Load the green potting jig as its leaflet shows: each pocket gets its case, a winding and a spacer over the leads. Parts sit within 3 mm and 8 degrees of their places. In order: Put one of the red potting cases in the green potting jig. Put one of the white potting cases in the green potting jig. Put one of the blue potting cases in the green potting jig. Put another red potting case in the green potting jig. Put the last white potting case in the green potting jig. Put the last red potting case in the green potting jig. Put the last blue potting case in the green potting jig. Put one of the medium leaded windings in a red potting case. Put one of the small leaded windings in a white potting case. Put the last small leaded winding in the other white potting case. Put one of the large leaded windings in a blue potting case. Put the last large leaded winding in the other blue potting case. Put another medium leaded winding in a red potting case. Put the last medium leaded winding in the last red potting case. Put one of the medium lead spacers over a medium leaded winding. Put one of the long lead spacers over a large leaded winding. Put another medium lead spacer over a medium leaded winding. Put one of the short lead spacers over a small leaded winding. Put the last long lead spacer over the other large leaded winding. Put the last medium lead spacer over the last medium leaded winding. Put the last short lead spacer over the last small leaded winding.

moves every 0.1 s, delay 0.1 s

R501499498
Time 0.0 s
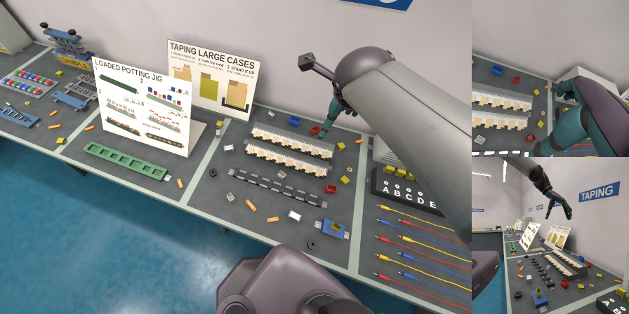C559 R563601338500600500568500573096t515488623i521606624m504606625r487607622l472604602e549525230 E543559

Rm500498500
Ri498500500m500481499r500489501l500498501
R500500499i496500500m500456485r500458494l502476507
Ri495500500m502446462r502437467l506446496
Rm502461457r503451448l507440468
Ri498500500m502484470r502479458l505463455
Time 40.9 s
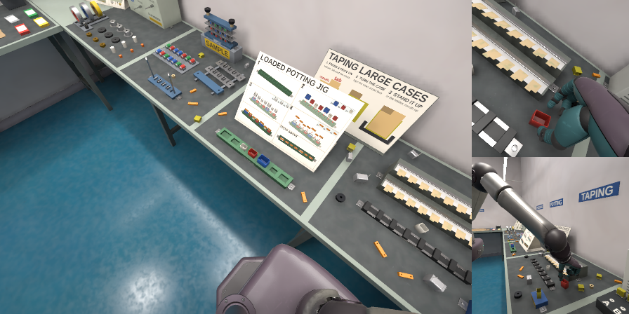C559 R692670258482598510551500586021t515522624i516572626m506543574r490540566l478539560e621566221 E543559

R498499501
hold
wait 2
R498507501
R498514501500499500500t500505500i499494500
R498519501
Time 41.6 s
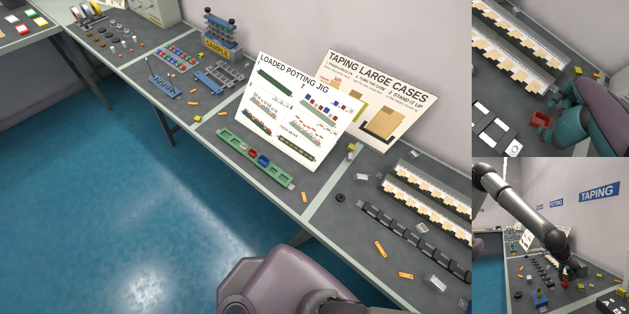C559 R692671259482598510551500586021t515522624i515572626m506543574r490540566l478539560e621567221 E543559

R499517500i500494499
R499511500t500504500i501493499
Ri501494500
Rt500504500
Rt500502499i500499499
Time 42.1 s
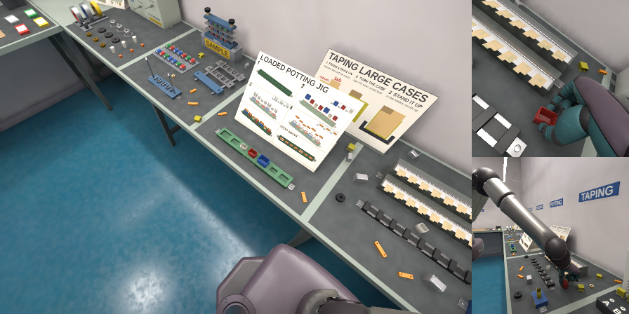C559 R691677259482598510550500587010t515528624i516563626m506543574r490540566l478539560e623570221 E543559

Rt500503499i500497498m500500497r500500498l501501498
Rt500505499i500495499r500500497l501500497
Rm500500497r500500497l501500497
R498497500m500500497r500500497l500500498
R498488500m500500497l500501498
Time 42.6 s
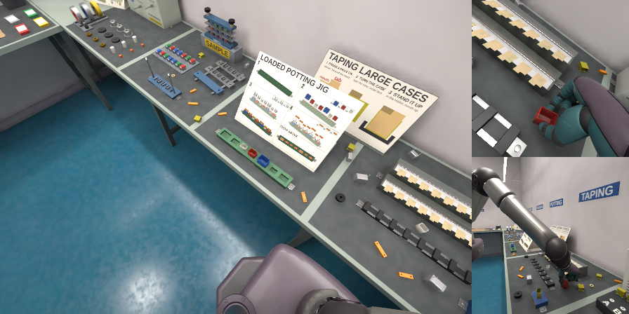C559 R691677259482598510550500587009t515529624i515562626m506544571r490540563l479539557e623570221 E543559

R497476501r500501498
R490460505e482473501
R479452510500501500500
R461459519500502499500
R445473527500502499500
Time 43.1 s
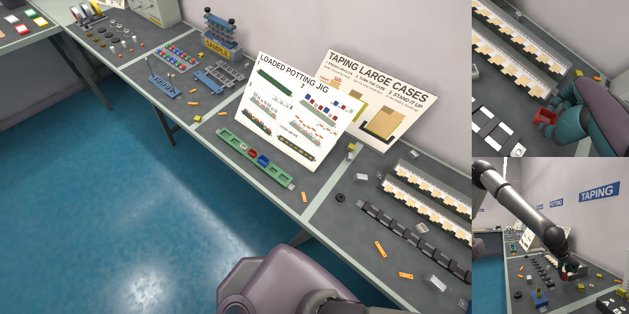C559 R687663261482598510551500586009t515529624i515562626m506544569r490541561l479540555e614557222 E543559

R435488533499502499500e462461507
R432495534499503499500e464467505
R431499535499503499500e467472504
R431499534499503499500e468476504
R432499534499502499500
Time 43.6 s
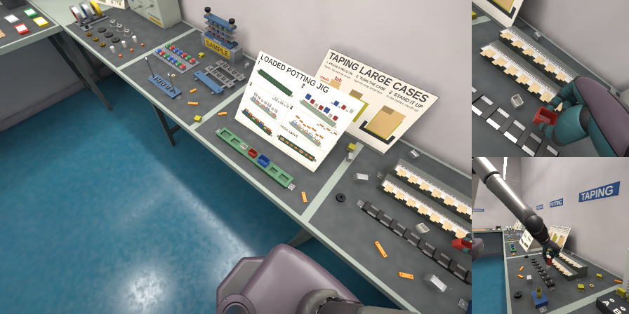C559 R659658276485598510554500584009t515529624i515562626m506544569r490541561l479540555e598542225 E543559

R432499534500502499500
R432500534500502499500e478487498
R434500533500503500500e486492490
R444500527499502500500e499501479
R455501520499502500500e515514462
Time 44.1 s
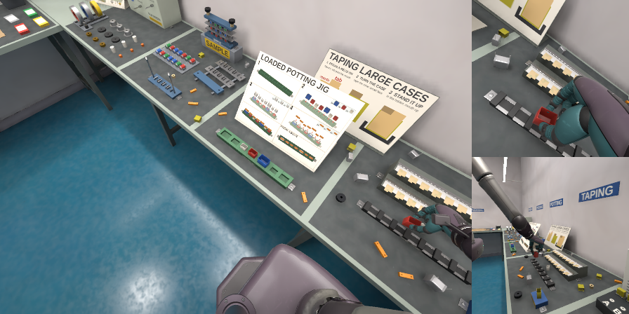C559 R629658292487599510558500582009t515529624i515562626m506544569r490541561l479540555e590536222 E543559

R463500516e527525455
R465499516500501500500e531529462
R457498523500501499500e532528480
R445498530500502499500e532525503
R435498534500503498500e531520527
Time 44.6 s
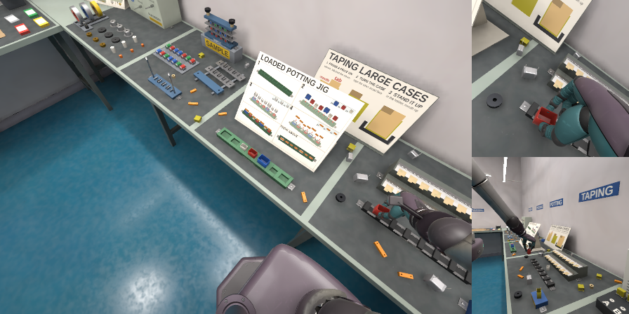C559 R610659301488599508560501580009t515529624i515562626m506544569r490541561l479540555e603548210 E543559

R432499535500503498500e526514548
R432499534500503498500e519509564
R432500534499503499500e510507575
R433499534499503499500e501507581
R432500534499503499500
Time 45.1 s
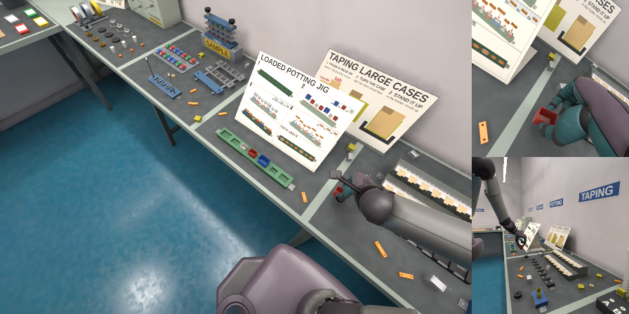C559 R581658317490599508563500577009t515529624i515562626m506544569r490541561l479540555e610552238 E543559

R432500534499502499500
R433503533499502499500
R440512529499502499500e473520578
R450522523499502499500e475527570
R468527515e482528553
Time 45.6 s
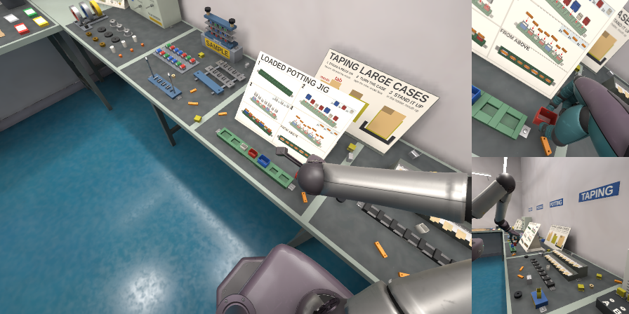C559 R552661332492599507567500575009t515529624i515562626m506544569r490541561l479540555e601559274 E543559

R483526507e490523535
R494517501
hold
hold
hold
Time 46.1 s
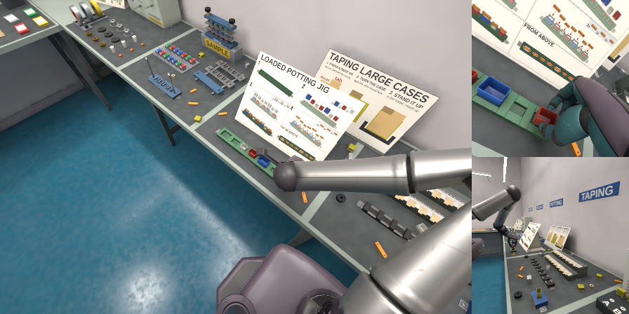C559 R546670335493600506567500574009t515529624i515562626m506544569r490541561l479540555e598566283 E543559

hold
hold
R501499499
R501499498
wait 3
R501501499499500504500
R502502499498500508500
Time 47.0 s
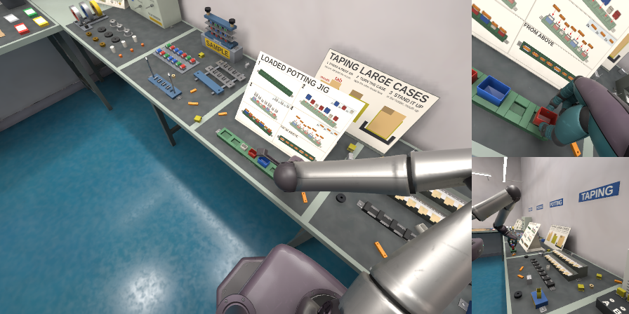C559 R546670334493600506567500574009t515529624i515562626m506544569r490541561l479540555e599566282 E543559

R502503499498500508500
R500503499
R498504500498500503500
R497504500497500504500
R500504500498501507500
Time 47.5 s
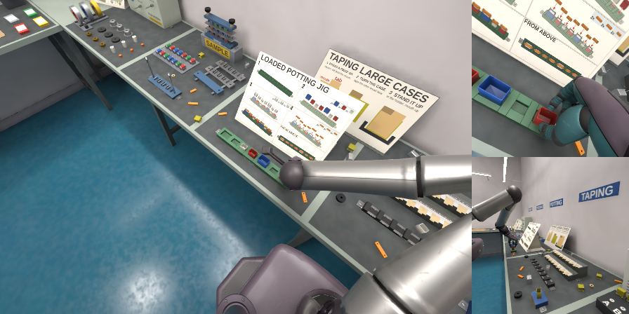C559 R546671335484599503567509574009t515529624i515562626m506544569r490541561l479540555e603567280 E543559

R503505499500501510500
R506506498501501512500
R506506497502500513500
R504504497
hold
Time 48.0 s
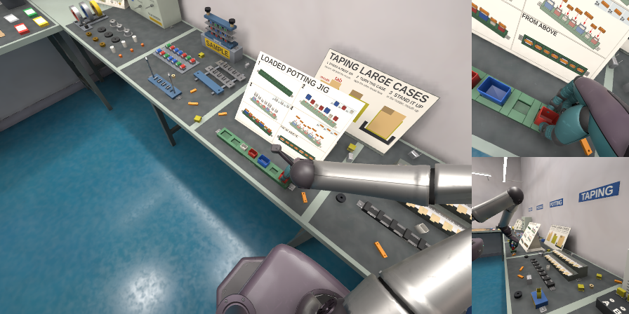C559 R546674335468595503565519573009t515529624i515562626m506544569r490541561l479540555e611571273 E543559

hold
hold
R500495499
R500490499500500501500
R500490499
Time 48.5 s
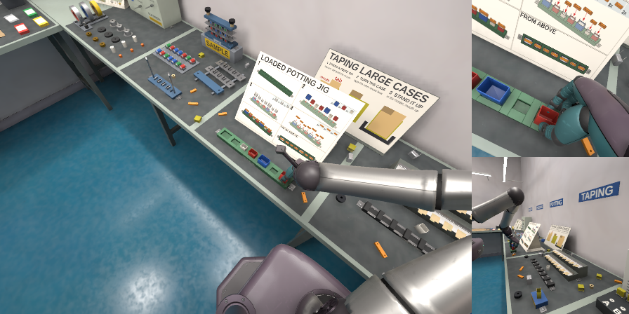C559 R547673334466594504565520574009t515529624i515562626m506544569r490541561l479540555e611571272 E543559

hold
hold
hold
R499499498503500494500
R498498498505500489500
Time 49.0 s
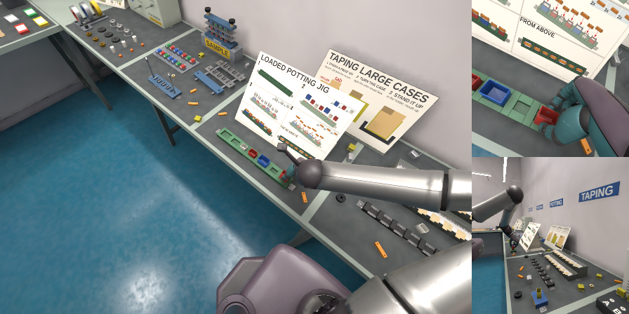C559 R547671335466594504564520574009t515529624i515562626m506544569r490541561l479540555e611569272 E543559

R497498498507500485500e480496521
R497498498508500484500
R497498498508500484500
R497498498508500485500
R496498498508500485500
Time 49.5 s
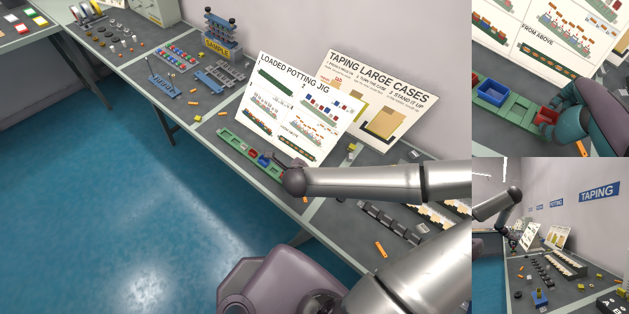C559 R546671335488598514566497575009t515529624i515562626m506544569r490541561l479540555e601567282 E543559

R497499497508500486500
R498501497506500490500
R499502498
R500503499
R499504499
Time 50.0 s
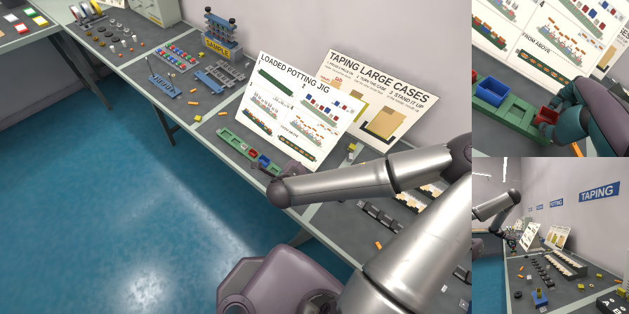C559 R546671335503597523565481574009t515529624i515562626m506544569r490541561l479540555e594569289 E543559

R498504499498500501500
R498504500497501503500
R500504500498501507500
R503505499500501511500
R505505498501500513500
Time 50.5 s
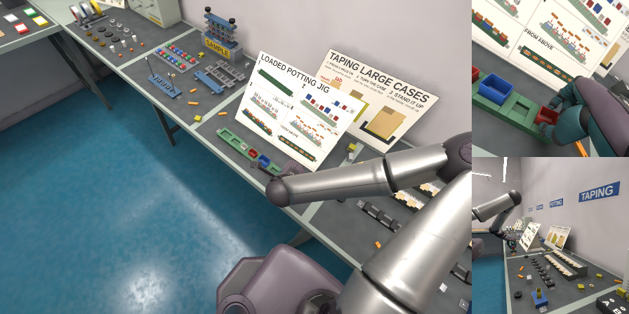C559 R546673335498598520566486574009t515529624i515562626m506544569r490541561l479540555e597570288 E543559

R505505498502500513500
R503503498
R501501498501500504500
hold
hold
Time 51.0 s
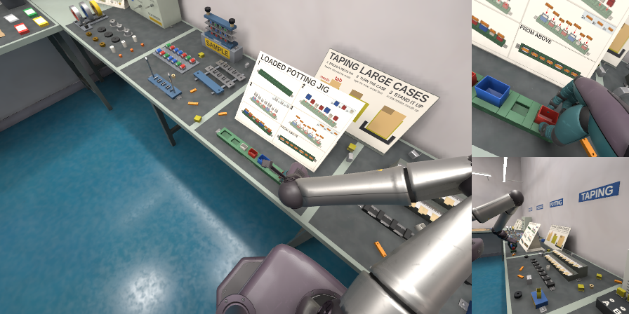C559 R546675335485596522568494573009t515529624i515562626m506544569r490541561l479540555e603572283 E543559

R500500499t500503500i501496499
Rt500501500i500499500
Rt500499500i500501500
Rt500496500i499503500
Rt500495500i500503500
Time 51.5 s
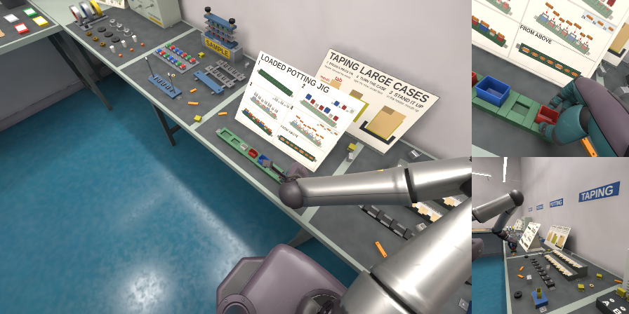C559 R546675335485596522568494573010t515529624i515564626m506544569r490541561l479540555e603572283 E543559

hold
hold
Rt500496500
hold
Rt500496500
R500498499t499493500i499506499m500500501r500500501l500500501
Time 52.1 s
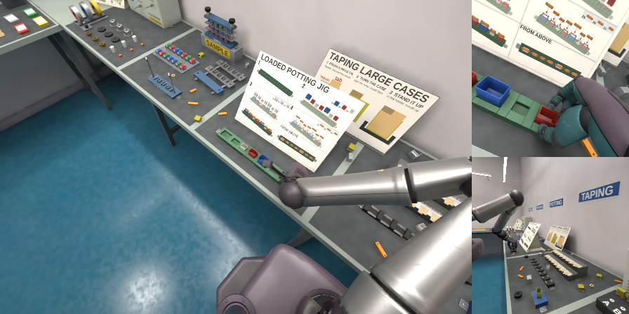C559 R546675335485596522568494573015t516525624i515566626m506544569r490541561l479540555e603572283 E543559

R500489498t499493501i499505500m500500502r500500502l500500502
R503478498i500504500m500499503
R512464494500501500500t500502501m500499503r500500502l500500502e506470467
R524457489499502500500t500504500m500500502r500500502e509462449
R540464482498504499500i500499500m500501502e511463439
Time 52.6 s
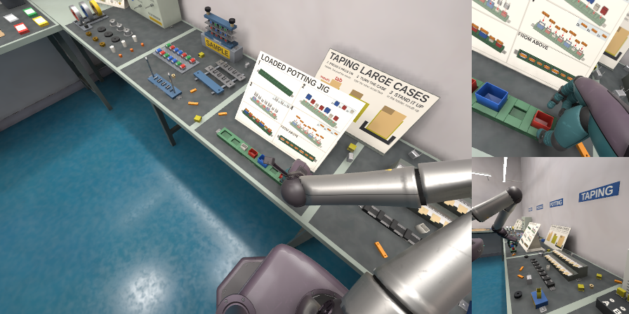C559 R549667334485596522568494573023t515520625i515572626m506542572r490541564l478540558e605563273 E543559

R554477477497506498500t500506499i500496499m500501502r500499502l500499502e511469436
R562490473496507497500i500493499m500501501r500499501l501499501e511477437
R566496472495507497500i500497500m500500501r500499501e508482438
R567499472495507498500t500502500i500497500m499500500
R567499472496507498500i500501500m500500501
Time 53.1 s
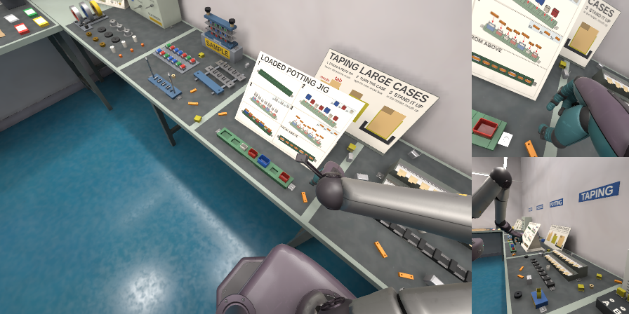C559 R574659323490598517574496567014t515526624i515567625m506543574r490540566l479539559e608552245 E543559

R566499472496507498500
R566499472496507497500
R566499472496507497500
R567499472496508498500
R567499472495508498500
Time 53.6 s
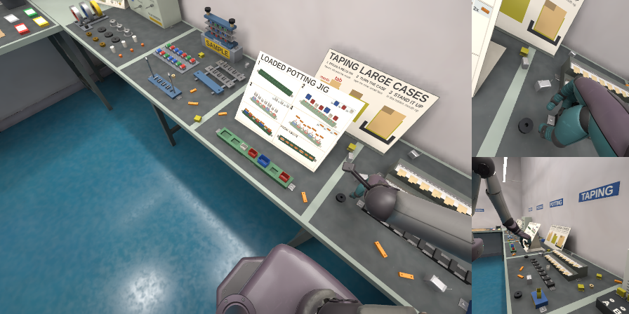C559 R604659311495599512581497558014t515527624i515567625m507543575r491540566l479539559e605547224 E543559

R567499472495507498500
R566499472495507498500
R566499472496507498500
R566501472496507498500e504505488
R564504473496507498500e510510491
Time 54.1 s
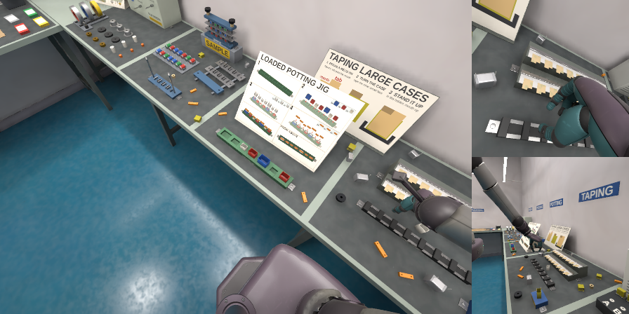C559 R635659298498600505587499549014t515527624i515567625m507543575r491540566l479539559e603546217 E543559

R555514477496506499500e518517494
R543524481497505499500
R526528488498503499500
R513525494
R504515498
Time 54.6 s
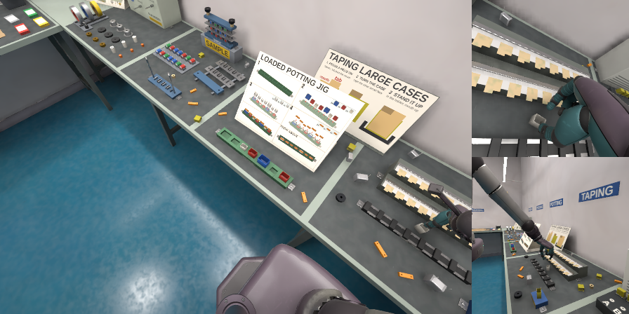C559 R655667290499600500591501542014t515527624i515567625m507543575r491540566l479539559e611555215 E543559

hold
R499501500
hold
hold
hold
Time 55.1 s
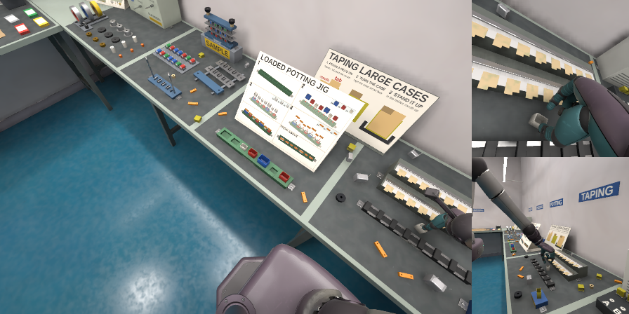C559 R656670290500600500591500542014t515527624i515567625m507543575r491540566l479539559e613557215 E543559

hold
R498499500
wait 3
R499508500
R499515501t500504500i500496500
R499519501
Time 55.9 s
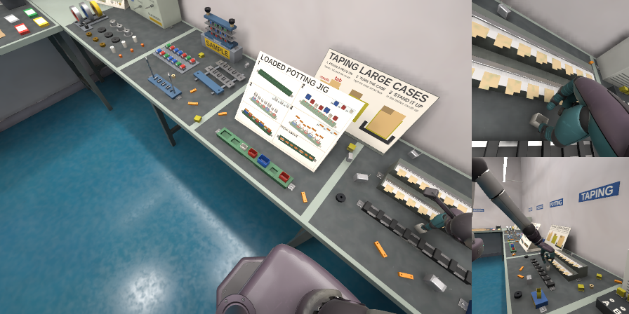C559 R656672290500600500591500542014t515527624i515567625m507543575r491540566l479539559e615559215 E543559

R499517500t500504500i500495500
R499511499t500504500i500495500
Ri500495500
Rt500500499i500498500
Rt501503499i501496499m500500498r500501499l500500499
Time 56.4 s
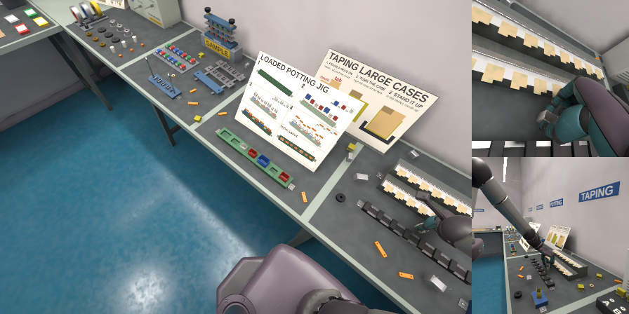C559 R656677290500600500591500542006t515531625i515562626m507543575r491540566l479539559e618563215 E543559

Rm500500497r500500497l500500498
Rt500506499i500496498m500500497l500500497
Ri500496499m500500497r500500497
R499498500t500505499m500500497l500501498
R499489499m500500497r499501498
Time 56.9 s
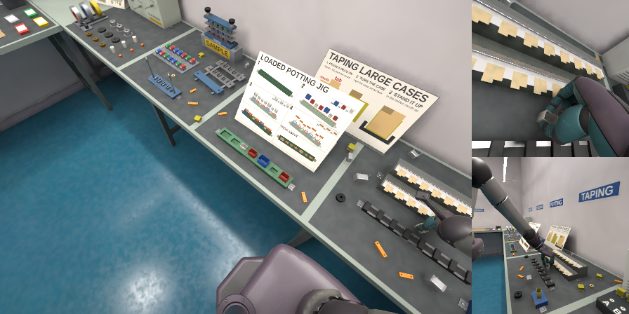C559 R656677290500600500591500542006t515532624i515561626m507544571r491540562l479539556e618563215 E543559

R499478498
R501463491
R503455482500499499500
R507458464499495497500
R509469449498490495500e458471474
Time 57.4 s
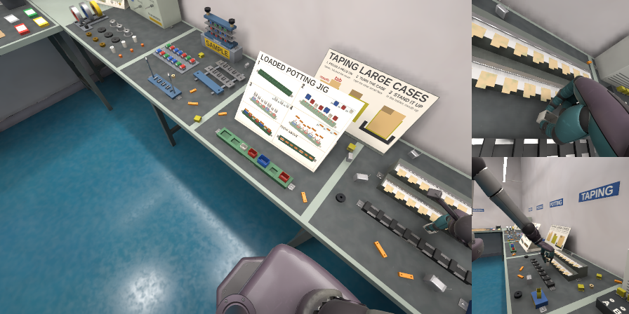C559 R657664286501600500590499543006t515532624i515561626m507544568r490541561l479540555e605549212 E543559

R512482437497488494500e464481468
R513490432498488494500
R514494431498488494500
R513495430499488494500
R513495430499489493500
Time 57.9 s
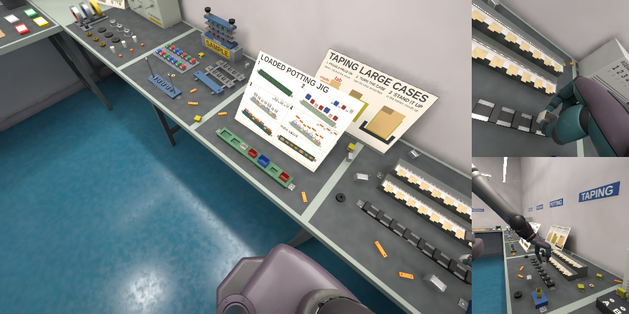C559 R663657258510599497581493559006t515532624i515561626m507544568r490541561l479540555e591543199 E543559

R513496431499489494500
R512498435499490494500e485504477
R511500443499491495500e490506479
R508504456500493496500e495511477
R505507470500495497500e499512480
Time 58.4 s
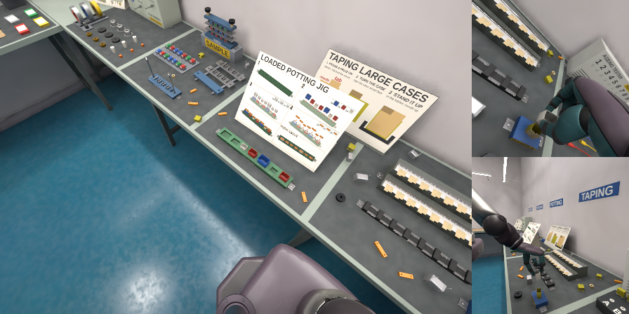C559 R669656229520598498569487571006t515532624i515561626m507544568r490541561l479540555e584546187 E543559

R502506484e500509487
hold
R500500499
hold
hold
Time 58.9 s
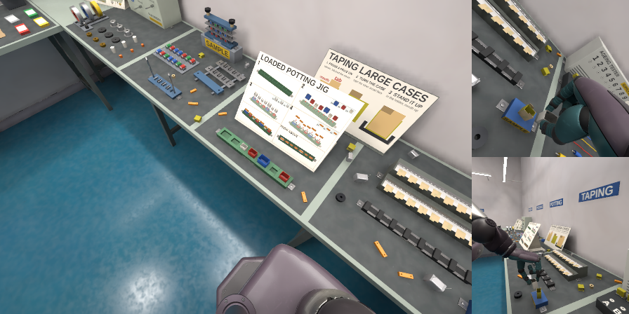C559 R670658223522598499567486573006t515532624i515561626m507544568r490541561l479540555e584548184 E543559

hold
hold
R499500501
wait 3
B500501500
B500504500
B501509500
R499499501 B502515500
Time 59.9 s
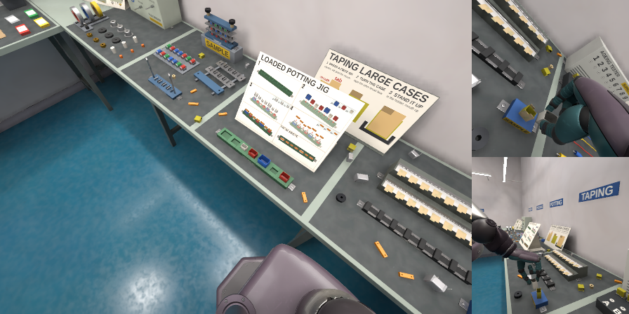C559 R670658224522598499567486573006t515532624i515561626m507544568r490541561l479540555e584548185 E543559

B502520500
B502525501
B502530501
B502535500
B503539500
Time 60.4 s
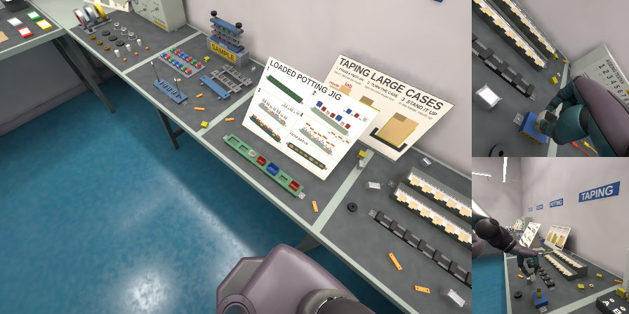C559 R670658224522598499567486573006t515532624i515561626m507544568r490541561l479540555e584548184 E543559

B504543501
B504546501
B504550501
B504554501
B505558501
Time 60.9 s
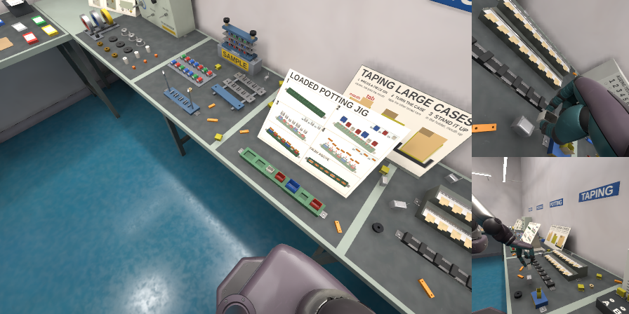C559 R670658224522598499567486573006t515532624i515561626m507544568r490541561l479540555e584548184 E543559

B505561501
B505564501
B505567501
B506569500
B506570501
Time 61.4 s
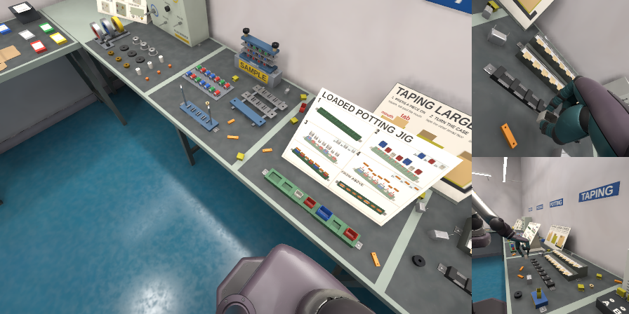C559 R670658223522598499567486573006t515532624i515561626m507544568r490541561l479540555e584548184 E543559

B506572501
B506573501
B506574501
B506574501
B506575501
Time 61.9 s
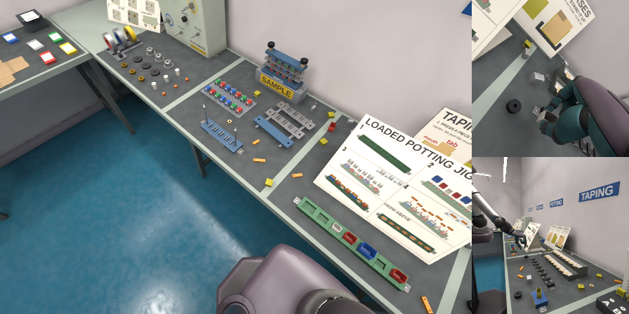C559 R670658223522598499567486573006t515532624i515561626m507544568r490541561l479540555e584548184 E543559

B506575501
B506574501
B506573501
R500499500500499500500 B506572501
B505570501
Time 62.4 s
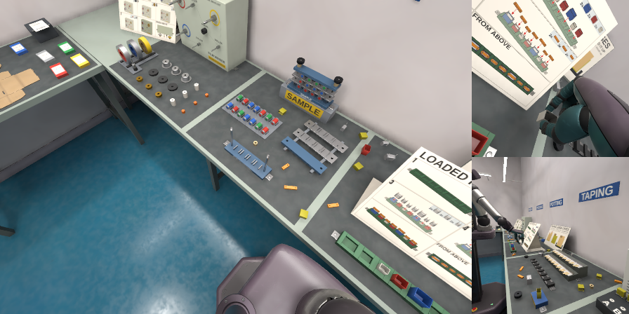C559 R670658223522598499567486573006t515532624i515561626m507544568r490541561l479540555e584548184 E543559

B505568501
R499500500 B505566501
Rt500504499i501494498 B505564501
B505561501
B505558501
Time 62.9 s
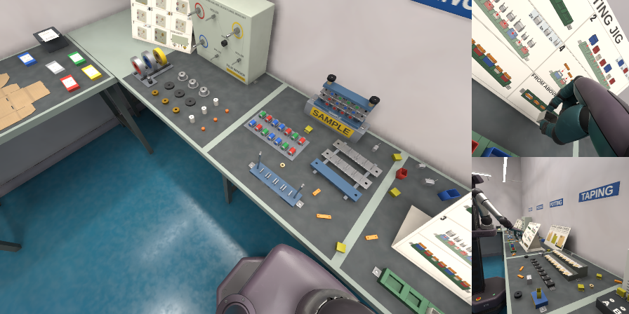C559 R670658223522598499566486574006t515531624i516561625m507544568r490541561l479540555e585548184 E543559

B505555501
B504551501
B504547500
B503543500
B503538500
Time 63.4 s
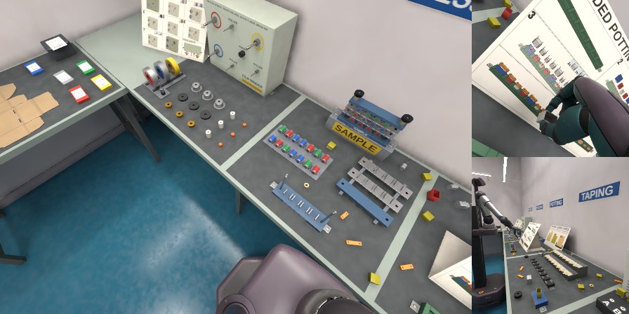C559 R670658223522598499566486574006t515531624i516560625m507544568r490541561l479540555e585548184 E543559

B503534501
B503529501
B502525501
B501520500
B501515500
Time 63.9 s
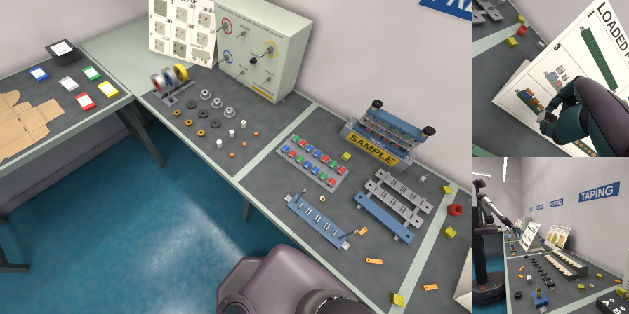C559 R670658223522598499566486574006t515531624i516560625m507544568r490541561l479540555e585548184 E543559

B501509500
B500504500
hold
Rt501504499i501496499
hold
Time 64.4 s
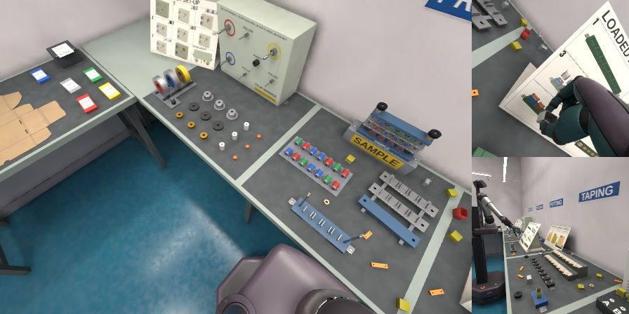C559 R670658223522598499566486574006t515531624i516560625m507544568r490541561l479540555e584548184 E543559

hold
R503500491
R509500480
R516500465
R521501454500501500500
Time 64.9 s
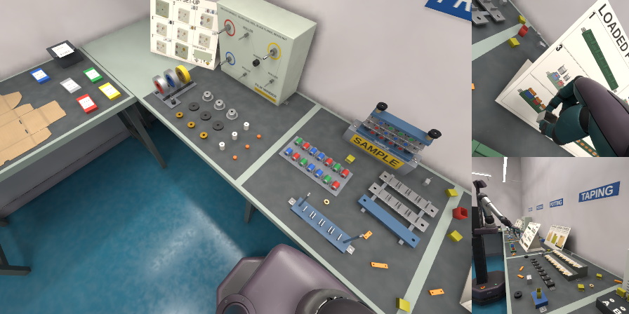C559 R673658217522598499566486573006t515531624i516560625m507544568r490541561l479540555e586548185 E543559

R526501444
R528501439
R529500436
R529501436500501500500e523521495
R529503436
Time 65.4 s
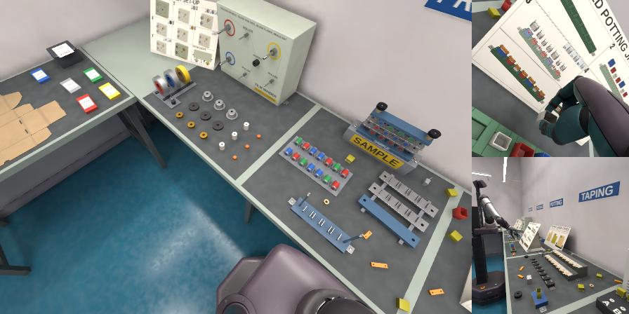C559 R686659190522598499567485573006t515531624i516560625m507544568r490541561l479540555e593555183 E543559

R529506439
R524515447499501499500
R518524458
R511527475
R506524488
